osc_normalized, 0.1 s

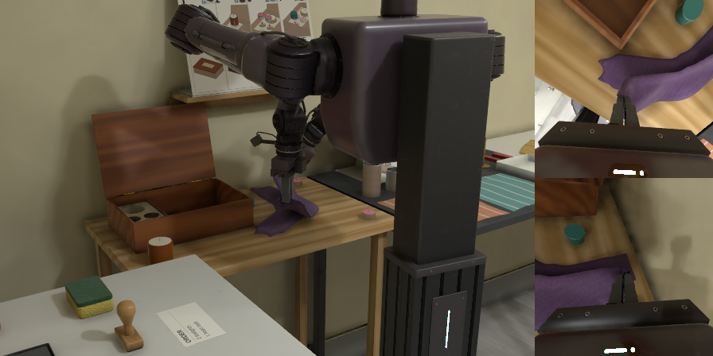R 652 5 881, 39 53 -76, 92 -12 38, 2. L 368 106 892, 7 0 -100, 68 -73 5, 2. Camera -1015 701 1426, 89 -35 -30, -37 -93 -1

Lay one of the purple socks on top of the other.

[0.018, 0.056, -0.047, 0.000, 0.000, 0.000, 0.96, 0.012, 0.053, -0.060, 0.000, 0.000, 0.000, 1.00]
